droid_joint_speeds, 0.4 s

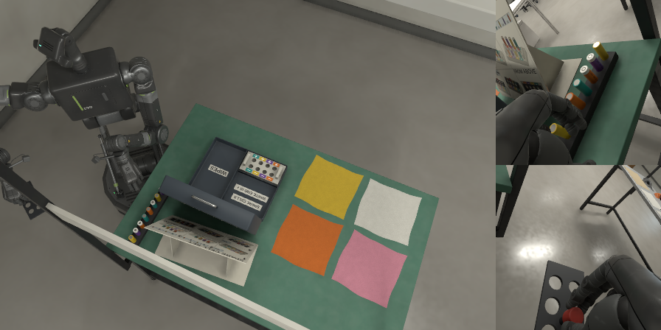R joints 20 111 -46 132 50 -30 59, 332 -408 933, 0 0 -100, 100 0 0, 13, tips 15 24 125, 21 51 126, 4 53 125, -12 47 122, -28 49 109. L joints 23 -2 -37 123 -17 -115 37, 399 47 919, 0 0 -100, -98 -18 0, 38, tips 15 -20 125, 24 -73 126, 6 -73 125, -10 -40 66, -21 -39 60. Torso joints 312. Base. Camera 1252 339 2564, -43 12 -90, 30 95 -1

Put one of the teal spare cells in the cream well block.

[0.00, 0.00, 0.00, 0.00, 0.00, 0.00, 0.00, 1.00, 0.000, 0.000, 0.000, 0.000, 0.000, 0.000, 0.000, 0.000, 0.000, 0.000, 0.000, 0.000, 0.000, 0.000, 0.000, 0.23, 0.11, 0.28, -0.37, 0.18, 0.18, 0.05, 0.61, 0.000, 0.000, 0.000, 0.000, 0.000, 0.000, 0.000, 0.000, 0.000, 0.000, 0.000, 0.000, 0.000, 0.000, 0.000, 0.001, 0.000, 0.000, 0.000]
